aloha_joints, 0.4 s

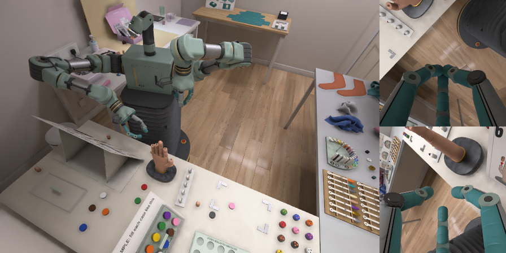R joints 112 30 -112 129 -135 29 50, 430 75 151, 26 77 -58, -19 -55 -82, 32, tips 0 -25 146, 21 12 146, -21 12 146. L joints 145 46 -109 105 -95 128 -107, 375 251 321, -1 0 -100, -46 -89 0, 0, tips 0 8 147, 6 -4 147, -7 -3 147. Torso joints 217. Base. Camera 987 355 844, -68 -7 -73, -16 99 6
[2.531, 0.805, -1.908, 1.824, -1.652, 2.237, -1.862, 0.00, 0.000, 0.008, 0.147, 0.006, -0.004, 0.147, -0.007, -0.003, 0.147, 1.962, 0.518, -1.949, 2.243, -2.354, 0.507, 0.871, 0.23, 0.000, -0.025, 0.146, 0.021, 0.012, 0.146, -0.021, 0.012, 0.146, 0.217, 0.000, 0.000, 0.000]

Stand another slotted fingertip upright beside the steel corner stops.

[2.533, 0.804, -1.908, 1.824, -1.652, 2.240, -1.863, 0.00, 0.000, 0.004, 0.145, 0.001, -0.002, 0.144, -0.003, 0.000, 0.144, 1.608, 0.532, -1.894, 2.220, -2.688, 0.630, 0.827, 0.23, 0.000, -0.025, 0.146, 0.021, 0.012, 0.146, -0.021, 0.012, 0.146, 0.216, 0.000, 0.000, 0.000]
